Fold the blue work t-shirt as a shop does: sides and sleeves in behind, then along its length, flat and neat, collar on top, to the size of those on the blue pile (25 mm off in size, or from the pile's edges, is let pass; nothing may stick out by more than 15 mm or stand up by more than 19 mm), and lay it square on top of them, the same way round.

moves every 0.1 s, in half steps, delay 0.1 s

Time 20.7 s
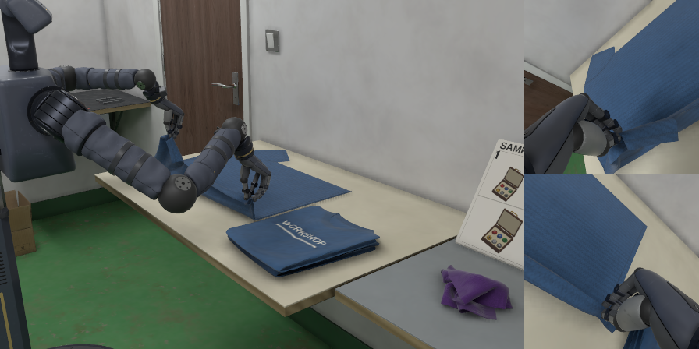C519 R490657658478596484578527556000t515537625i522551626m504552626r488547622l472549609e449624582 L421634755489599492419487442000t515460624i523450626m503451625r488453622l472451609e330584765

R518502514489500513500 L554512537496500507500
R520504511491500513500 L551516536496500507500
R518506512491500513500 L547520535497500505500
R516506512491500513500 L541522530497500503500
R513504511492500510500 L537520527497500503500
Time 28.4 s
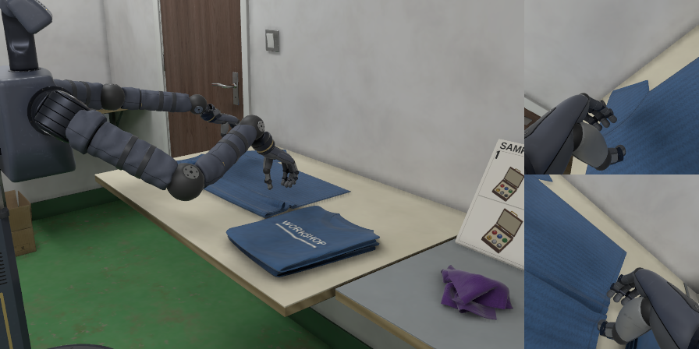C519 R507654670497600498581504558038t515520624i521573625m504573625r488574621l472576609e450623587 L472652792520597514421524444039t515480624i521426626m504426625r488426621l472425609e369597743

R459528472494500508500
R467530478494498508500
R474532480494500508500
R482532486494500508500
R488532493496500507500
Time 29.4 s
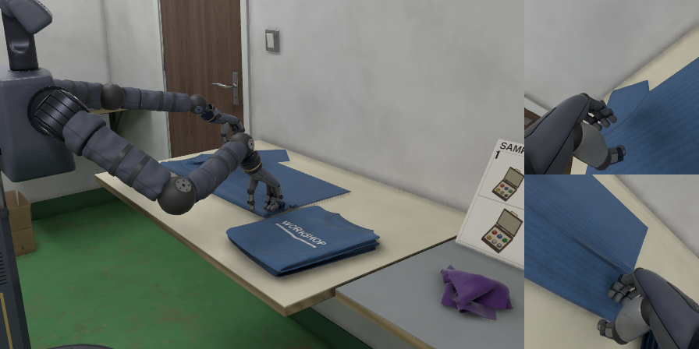C519 R496668662486599490580517557038t515520624i521573625m504573625r488574621l472576609e446627582 L472652792520597514421524444039t515480624i521426626m504426625r488426621l472425609e369597743

hold
R500500500
R500502500
R500504500
R500504500
R500504500
hold
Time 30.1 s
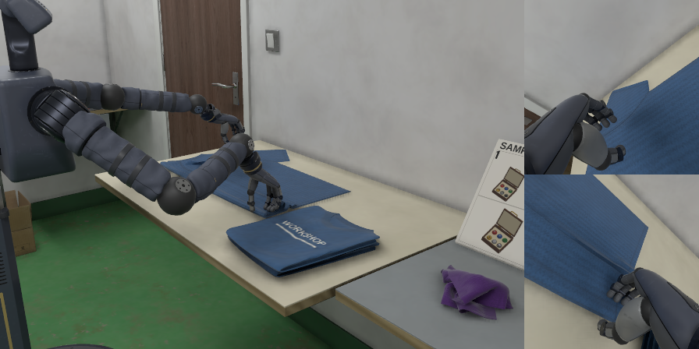C519 R496668662486599490580517557038t515520624i521573625m504573625r488574621l472576609e446628582 L472652792520597514421524444039t515480624i521426626m504426625r488426621l472425609e369597743

hold
R500502500i500501501
Rm500501500
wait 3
R498502499m500501501
R495502497i501502500
R494502493
R492504494
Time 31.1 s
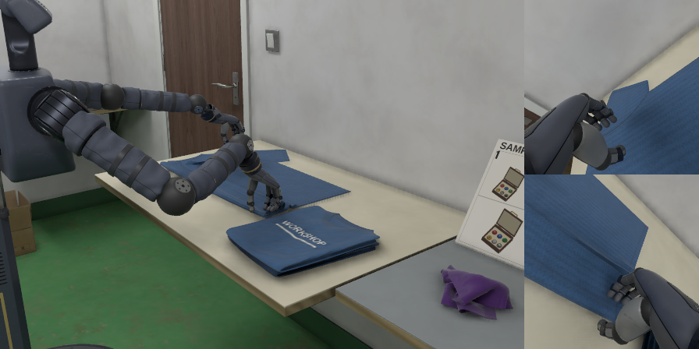C519 R496668662487599490580517557039t515520624i521574626m504574626r488574621l472576609e446628581 L472652792520597514421524444039t515480624i521426626m504426625r488426621l472425609e369597743

R492502494
R492502494
R490504494
R490504494i500499500
R492502494m500499500
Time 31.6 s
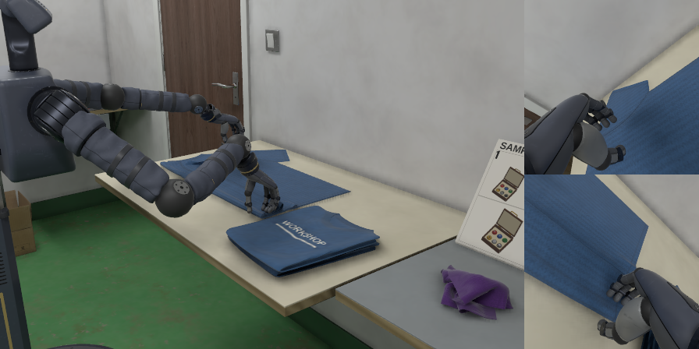C519 R494668660487599490580516557039t515520624i522574626m504574626r488574621l472576609e445628579 L472652792520597514421524444039t515480624i521426626m504426625r488426621l472425609e369597743

R495502495
hold
Ri499499499m499500499
hold
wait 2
R500486500501500498500
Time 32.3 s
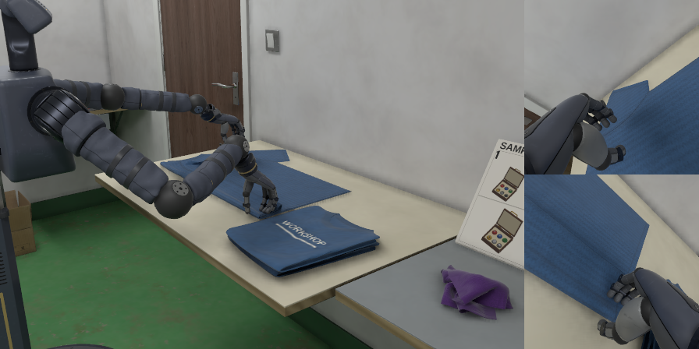C519 R493668659486599490580517557038t515520624i521573625m503573625r488574621l472576609e445628578 L472652792520597514421524444039t515480624i521426626m504426625r488426621l472425609e369597743

R500470500505500495500i500500501m501501501
R502458501506500492500m501500501
R505452505508500490500
R508450508508500490500
R511456509508500490500
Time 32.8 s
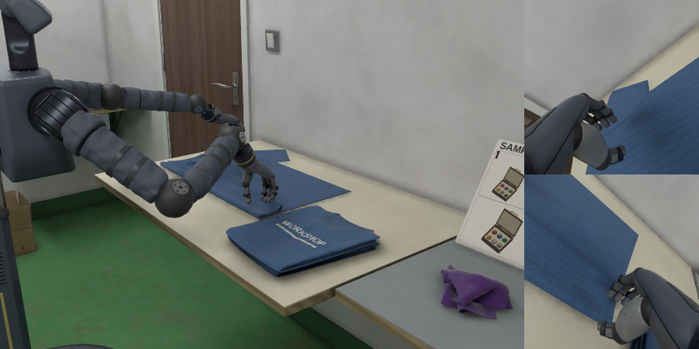C519 R494657661494600496581507558038t515520624i520573626m504573626r488574621l472576609e446626576 L472652792520597514421524444039t515480624i521426626m504426625r488426621l472425609e369597743

R511464511506500490500
R511470509504500493500
R506482507
hold
hold
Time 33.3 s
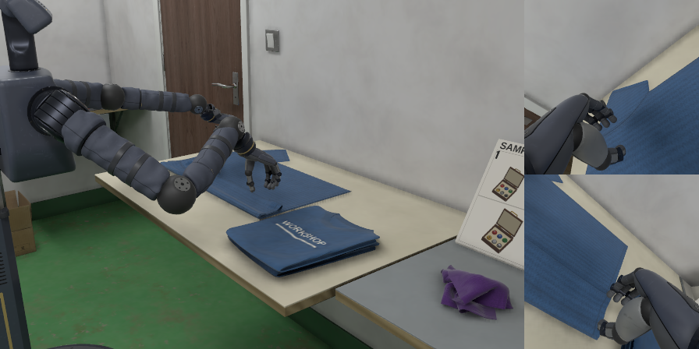C519 R496651663500600499581501558038t515520624i520573626m504573626r488574621l472576609e447625577 L472652792520597514421524444039t515480624i521426626m504426625r488426621l472425609e369597743

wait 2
L498498499
L497498497 B502500500
L495500497 B503500500
L495502497 B504500500
L493502496 B504500500
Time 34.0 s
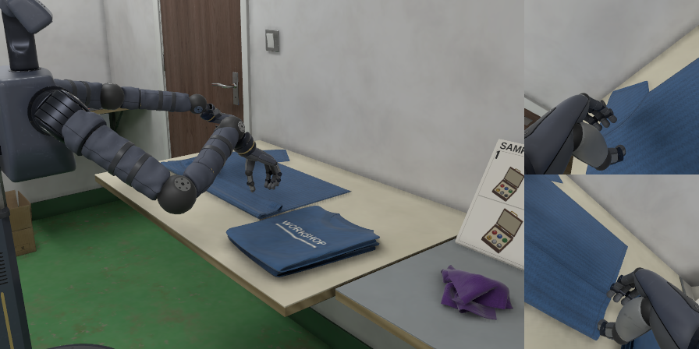C519 R497651663500600499581501558038t515520624i520573626m504573626r488574621l472576609e448625578 L472652792520597514421524444039t515480624i521426626m504426625r488426621l472425609e368597746

L490500494 B505500501
L488500495 B506500501
L488500493 B507500500
L489500491 B507500500
L489500489 B508500500
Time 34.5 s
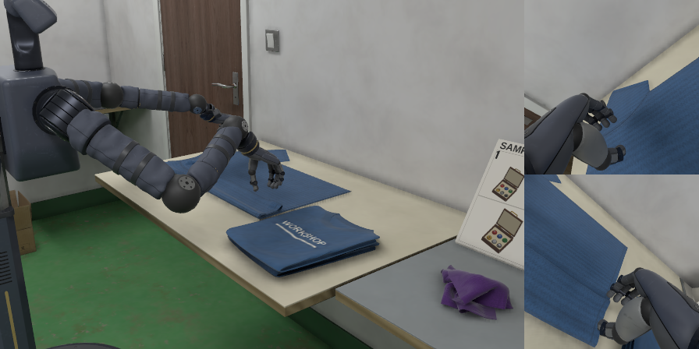C519 R500651665500600499581501558038t515520624i520573626m504573626r488574621l472576609e451625580 L471652792520597514421524444039t515480624i521426626m504426625r488426621l472425609e366597751

L485500490 B509500501
L485500490 B510500501
L483500490 B510500500
L482500486 B511500500
L481500484 B512500500
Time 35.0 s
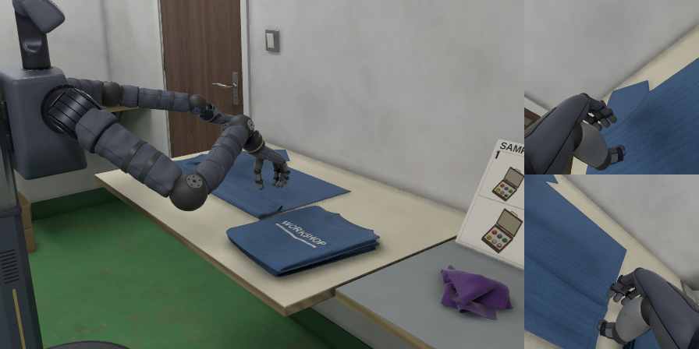C519 R504651668499600499581501558038t515520624i520573626m504573626r488574621l472576609e455625583 L471652792520597514421524443039t515480624i521426626m504426625r488426621l472425609e364597759

L481500484 B512500500
L480500487 B512500500
L477500485 B513500501
L477500484e475494513 B514500501
L477500484 B515500500
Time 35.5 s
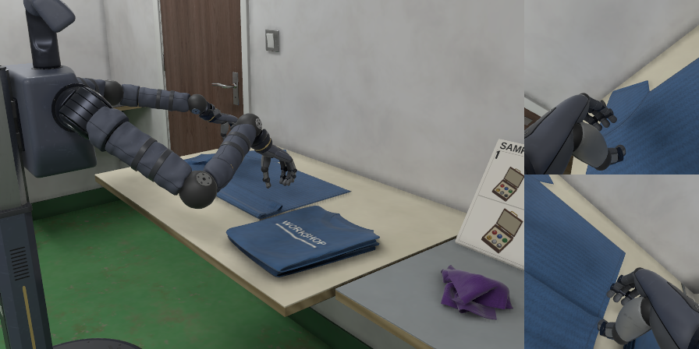C519 R510651672500600499581501558038t515520624i520573626m504573626r488574621l472576609e461625587 L471652792520597514421524443039t515480624i521426626m504426625r488426621l472425609e363597767

L477500484 B515500500
L476502482 B515500500
L474500482 B515500500
L474498482 B516500500
L474500482 B517500500
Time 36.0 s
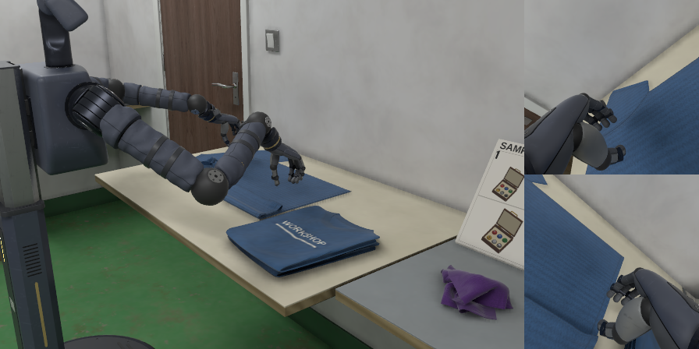C519 R517651677499600499581501558038t515520624i520573626m504573626r488574621l472576609e468625592 L471652792520597514421524444039t515480624i521426626m504426625r488426621l472425609e363597775

L474500480 B517500500
L474500480 B516500501
L471500483e474494509 B516500501
L472500481 B517500500
L474500480 B517500500
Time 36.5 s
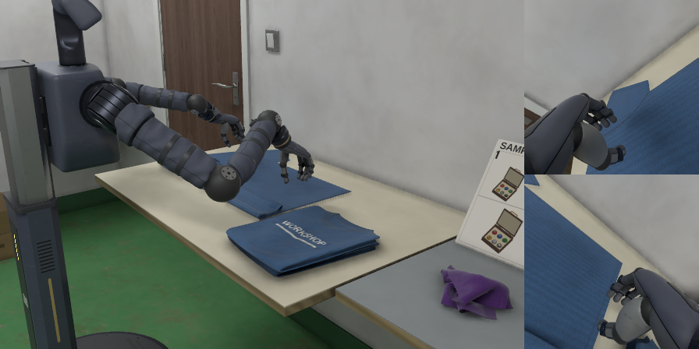C519 R524651683500600499581501558038t515520624i520573626m504573626r488574621l472576609e476625598 L471652793520597514421525443039t515480624i521426626m504426625r488426621l472425609e363597782

L474502480 B517500500
L472500481 B517500500
L471498479 B517500500
L472500481 B517500500
L474500480 B517500500
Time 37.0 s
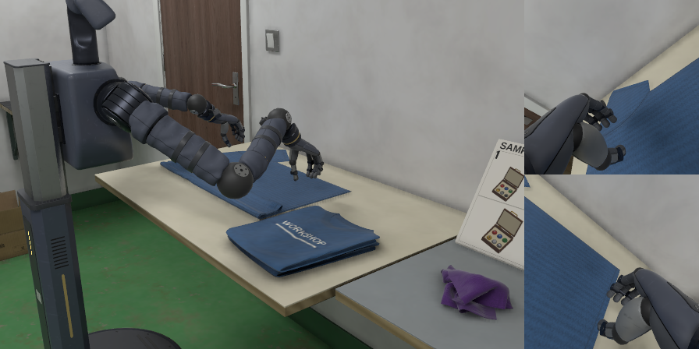C519 R532651688500600499581501558038t515520624i520573626m504573626r488574621l472576609e483625603 L471652792520597514421524444039t515480624i521426626m504426625r488426621l472425609e364598789

L474500480 B517500500
L474500482 B517500500
L474500482 B516500500
L474500482e482494503 B515500500
L474500482e482494503 B515500500
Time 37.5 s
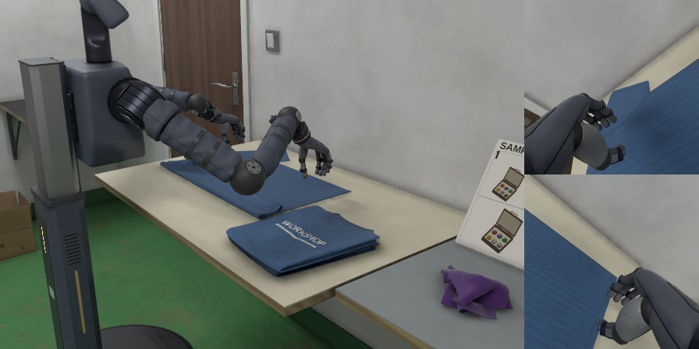C519 R539651694499600499581501558038t515520624i520573626m504573626r488574621l472576609e491625608 L472652793520597514421524443039t515480624i521426626m504426625r488426621l472425609e366598795

L476498482e482496503 B515500500
L476502482 B515500500
L477500484 B515500500
L477500485 B514500500
L479500485 B513500500
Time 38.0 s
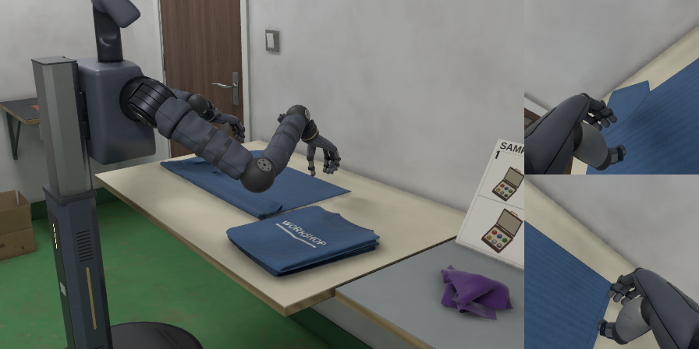C519 R546651698499600499581501558038t515520624i520573626m504573626r488574621l472576609e497625613 L472652793520597514421524443039t515480624i521426626m504426625r488426621l472425609e367597800

L479500485 B512500500
L480500487 B512500500
L482500486 B512500500
L484500486 B511500500
L484500488 B510500500
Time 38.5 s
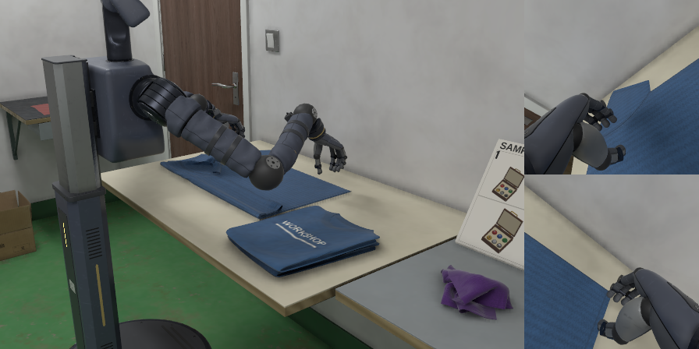C519 R552651702500600499581501558038t515520624i520573626m504573626r488574621l472576609e503625617 L472652793520597514421524443039t515480624i521426626m504426625r488426621l472425609e369598804

L485498490 B509500500
L485498492 B508500500
L487500491 B508500500
L489500491 B507500500
L490500492 B506500500
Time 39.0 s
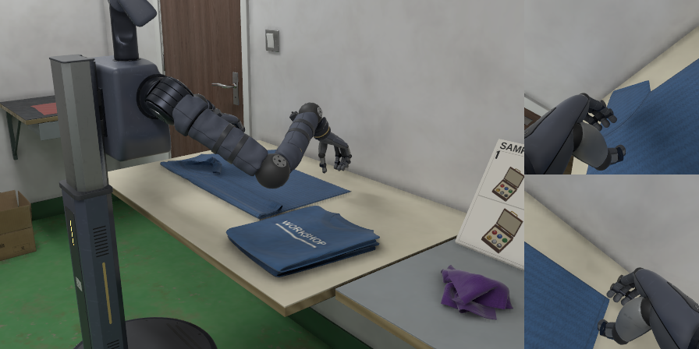C519 R555651705500600499581501558038t515520624i520573626m504573626r488574621l472576609e507625620 L472652793520597514421524443039t515480624i521426626m504426625r488426621l472425609e370598807

L490500492 B506500500
L492500494 B505500500
L495500497 B504500500
L495500497 B503500500
L495500497
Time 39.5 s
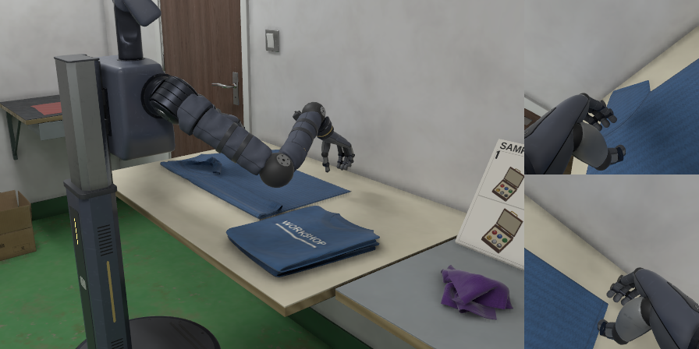C519 R558651707499600499581501558038t515520624i520573626m504573626r488574621l472576609e509625621 L472652793520597514421524443039t515480624i521426626m504426625r488426621l472425609e371598808

B501500499
L498498499
hold
hold
hold
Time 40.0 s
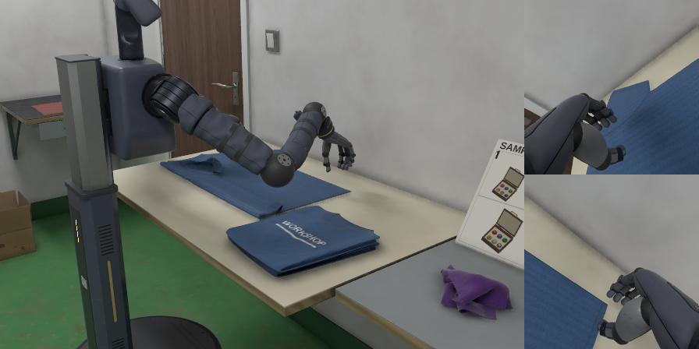C519 R558651707500600499581501558038t515520624i520573626m504573626r488574621l472576609e509625621 L472652793520597514421524443039t515480624i521426626m504426625r488426621l472425609e371598808

R500504500i500499500m500499500r500498500l500498500 L479498483501500498500t500496500i500505500m500504500r500504500l500505500
R502510501t500505499i500497499m500498499 L458496466503500495500t500495500i500506500m500505500
R502512501t500502500i501498500m500498500 L445496459504500493500r500504500l500505500
R502514501501500498500t500504500i500497500m500499500 L440500456506500492500t500498500m500501500r500503500
R502516501t500507499i500496500m500498500 L440506454508500492500t500491498i499506498m500502499
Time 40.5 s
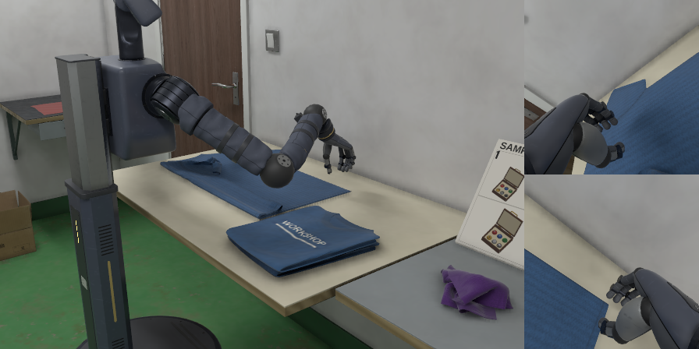C519 R559654707500600499581500558033t515523624i521571625m504571625r488572621l472574609e508626621 L461651785525595517423530444029t515475624i521432626m504431625r488431621l472430609e363599807

R502518501t500499500i500501500m499500500 L444510455508500492500t500499500i500502499m500501500
R503518503502500499500t500498500i500502500 L450512460506500490500t500493499i500504499m500502500e475508492
R503520503m500501500 L456518467506500490500t500502501i500499501m500499501
R502520501501500498500 L466522474508500490500t500495499i500501500m500501500
R502518501 L473526478508500490500t500504501i500497501
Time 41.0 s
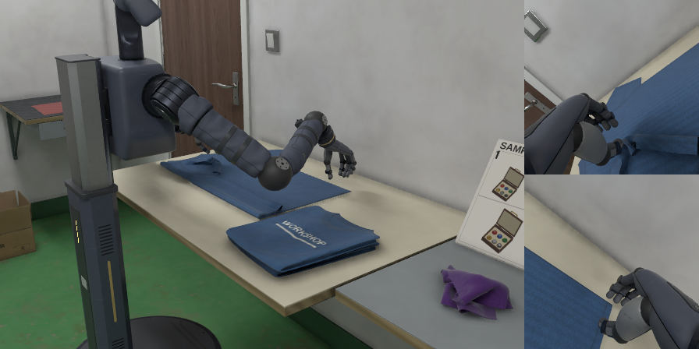C519 R559659708501600501581499558034t515523624i521571625m504571625r488572621l472574609e507628621 L448655775534591524426541447022t515470624i521435625m504432625r488432621l472430609e356603804

R504516501 L481528484506500492500m500501500
R505514503502500499500 L489530491506500492500
R502514501 L497528497504500493500
R502512501 L500524500505500495500
L500514500
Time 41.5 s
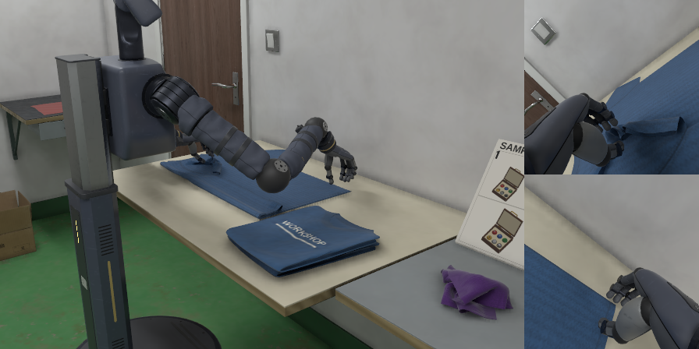C519 R561663708502600502581498558034t515523624i521571625m504571625r488572621l472574609e506629621 L446662773540587529430550449026t515474624i521433626m504433625r488432621l472430609e355609802

hold
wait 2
L503504503
L506510507
L510512508
L511512509
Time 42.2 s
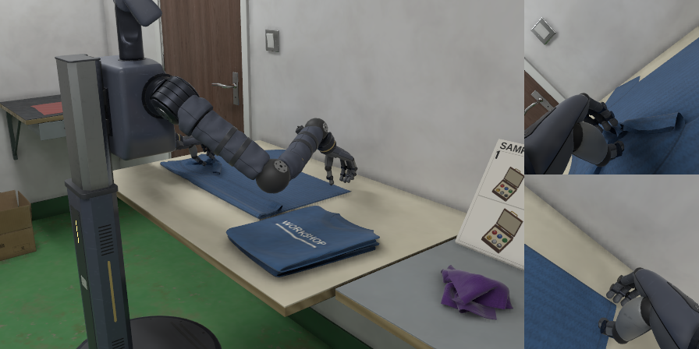C519 R561663708502600502581498558034t515523624i521571625m504571625r488572621l472574609e506629622 L447664773541587529430550449026t515474624i521433626m504433625r488432621l472430609e356610802

L514510513
L516506512
L516504512
L515502508
L507500504
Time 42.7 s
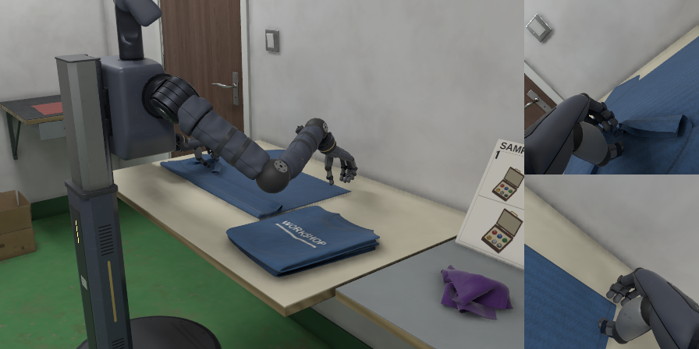C519 R561663708502600501581498558034t515523624i521571625m504571625r488572621l472574609e506629622 L451666777540587529430550449026t515474624i521433626m504433625r488432621l472430609e358610802

L502500501
hold
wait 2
Lt500495500i500506500m500505500r500504500l500505500
hold
Lt500495500i500506500m500505500r500504500l500505500
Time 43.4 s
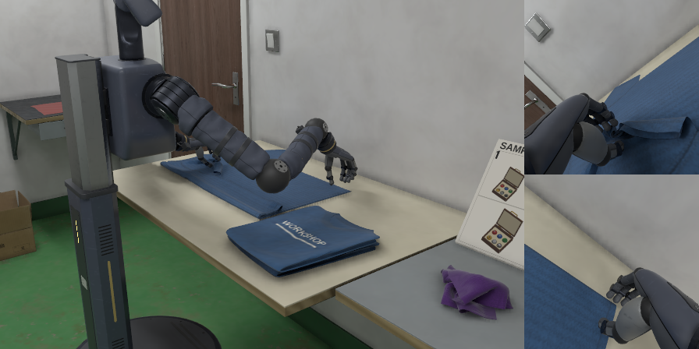C519 R561663708502600501581498558034t515523624i521571625m504571625r488572621l472574609e506629622 L452666777540587529430550449019t515471625i521437626m504436625r488435621l472434609e358610802

Lt500495500i500506500m500505500r500504500l501505500
Lt499495500i500506500m500505500r500504500l500505500
Li500507500m500505500r500504500l500505500
Lt500495500i500507500m500505500r500504500l500505500
Lt500495500i500507499m500505500r500504500l500505500
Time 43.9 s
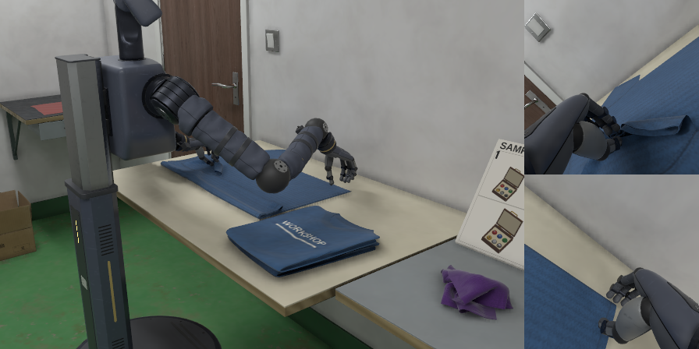C519 R561663708502600501581498558034t515523624i521571625m504571625r488572621l472574609e506629622 L451666777540587529430550449005t515465625i521446626m504443625r488440621l472441609e358610802

Lt500495500i500507498m500505500r500504500l500505500
Lt500494500m500505500r500504500l500505500
Lt500493500i500504499m500505500r500504500l501505500
Lt500492499m500506499r500505500l501505500
Lt500492499m500505499r500505500
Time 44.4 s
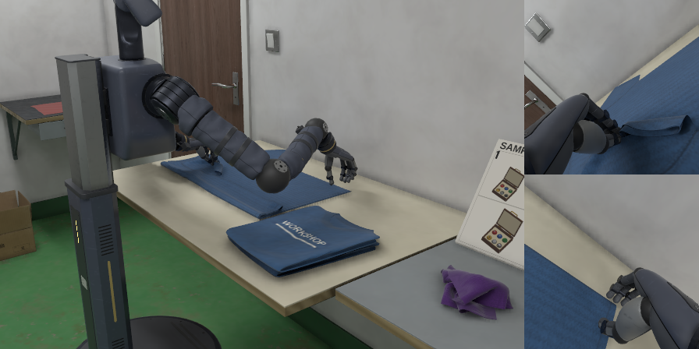C519 R561663708502600501581498558034t515523624i521571625m504571625r488572621l472574609e506629622 L451666777540587529430550449000t514460626i522451625m504449626r488447621l472449609e358610802

Lt502486495i499505498m500505498r500507500
Lt503474490i498512495m501508496r500505500l500501500
Lt505464484i497518492m501512494
hold
hold
